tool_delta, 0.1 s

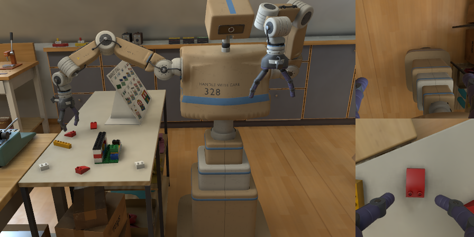R -536 612 1452, 1 100 -1, 41 0 91, 55, tips 0 -36 146, 0 36 147. L 331 373 1132, 0 100 0, -100 0 3, 126, tips 0 75 146, 0 -74 147. Base. Camera 666, -1 38 93, 100 3 0

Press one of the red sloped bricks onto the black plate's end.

R503501504500500499499t500500500i500500499 L500500500 B500500500
